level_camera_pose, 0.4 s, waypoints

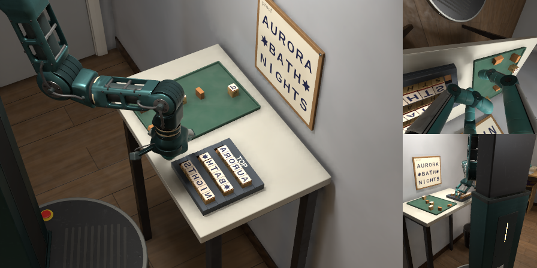R -105 1298 1118, 0 86 50, 4 -50 86, 40, tips 0 30 106, 24 14 153, -24 14 152. Base. Camera 1357, -2 74 67, 100 2 0
R474824529500586550504450586040t500500500i500500500m500500500 B500500500

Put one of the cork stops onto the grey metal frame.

R460826548531584545557446561039t500500501
